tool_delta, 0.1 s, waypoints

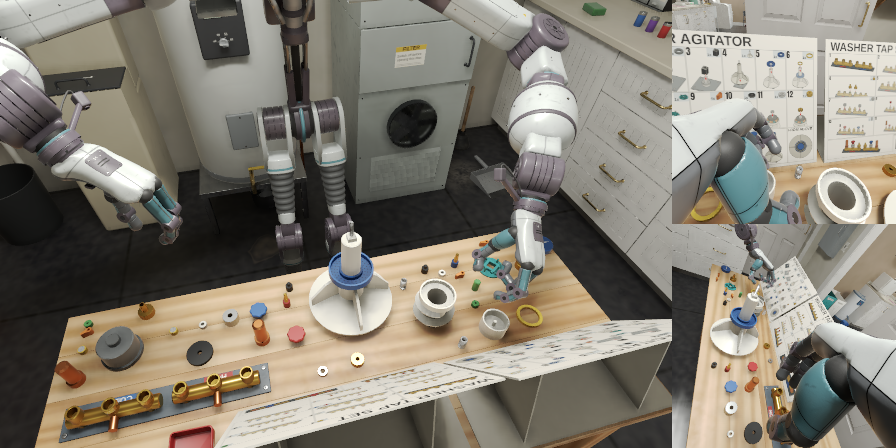R -335 501 488, 1 100 0, 95 -1 -32, 49, tips 21 23 153, 34 93 155, 9 93 155. L 311 699 503, -55 81 -17, -31 -1 95, 35, tips 23 -20 140, 23 -96 141, 9 -54 93. Camera 835, -1 72 70, 100 2 0

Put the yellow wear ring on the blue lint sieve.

R500500500500500500501t500500500i500500500m500500500 L408471490521500471501t500500500i499499501m500500500
